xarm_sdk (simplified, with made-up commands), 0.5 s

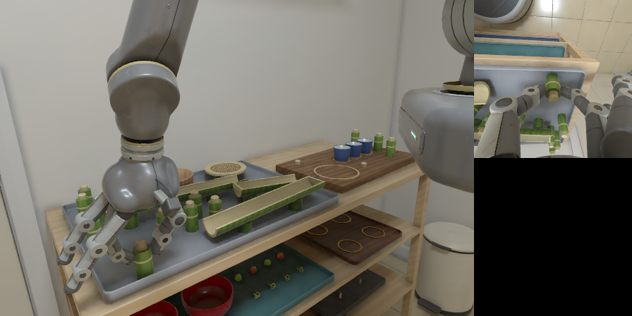R 558 128 61, 20 -7 -98, 56 83 5, 24, tips 0 -25 175, 30 112 167, 0 23 177, -30 111 167. Base. Camera 240 514 355, 33 -90 -29, -94 -33 -4
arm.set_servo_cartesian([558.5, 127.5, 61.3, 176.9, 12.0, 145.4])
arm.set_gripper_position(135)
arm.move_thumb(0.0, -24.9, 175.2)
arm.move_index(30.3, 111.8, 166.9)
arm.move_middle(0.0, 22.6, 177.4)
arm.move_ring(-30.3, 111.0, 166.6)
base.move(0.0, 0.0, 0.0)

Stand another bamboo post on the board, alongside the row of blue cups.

arm.set_servo_cartesian([556.1, 121.0, 103.0, 176.9, 12.0, 145.4])
arm.set_gripper_position(52)
arm.move_thumb(0.0, -14.6, 171.6)
arm.move_index(30.3, 96.8, 175.0)
arm.move_middle(0.0, 5.6, 171.4)
arm.move_ring(-30.3, 98.2, 174.6)
